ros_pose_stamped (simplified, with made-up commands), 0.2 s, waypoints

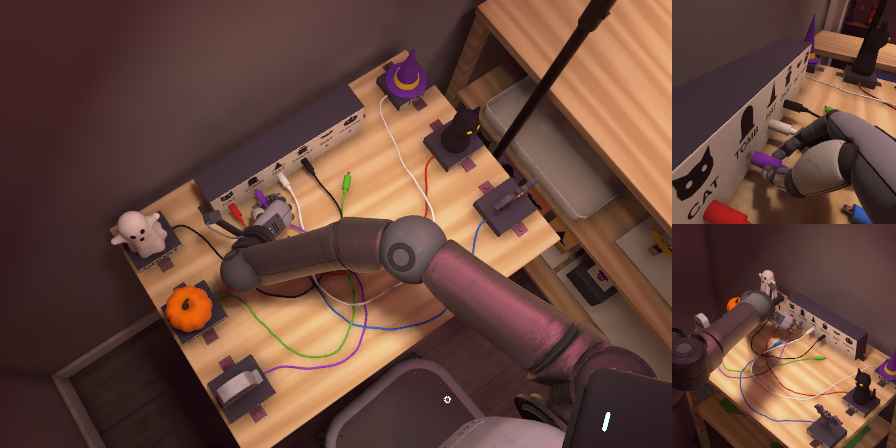R 617 -33 36, 64 -7 -76, -11 -99 0, 1, tips 13 30 104, 13 51 105, 6 38 53, -8 36 47. Base. Camera 270 95 1064, 21 -19 -96, -63 -77 1
pose: {position: {x: 0.6172, y: -0.0328, z: 0.0358}, orientation: {x: 0.938, y: -0.051, z: 0.344, w: 0.019}}
gripper: {position: 0.0014}
thumb: {thumb_x: 0.0130, thumb_y: 0.0304, thumb_z: 0.1044}
index: {index_x: 0.0129, index_y: 0.0509, index_z: 0.1055}
middle: {middle_x: 0.0056, middle_y: 0.0380, middle_z: 0.0529}
ring: {ring_x: -0.0084, ring_y: 0.0361, ring_z: 0.0467}
base: {forward: 0.0000, left: 0.0000, turn_left: 0.000}

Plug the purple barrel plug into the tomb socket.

pose: {position: {x: 0.6223, y: -0.0332, z: 0.0343}, orientation: {x: 0.937, y: -0.050, z: 0.344, w: 0.018}}
gripper: {position: 0.0000}
thumb: {thumb_x: 0.0169, thumb_y: 0.0468, thumb_z: 0.0984}
index: {index_x: 0.0160, index_y: 0.0338, index_z: 0.0993}
middle: {middle_x: 0.0055, middle_y: 0.0381, middle_z: 0.0529}
ring: {ring_x: -0.0084, ring_y: 0.0359, ring_z: 0.0471}
base: {forward: 0.0001, left: 0.0001, turn_left: 0.000}
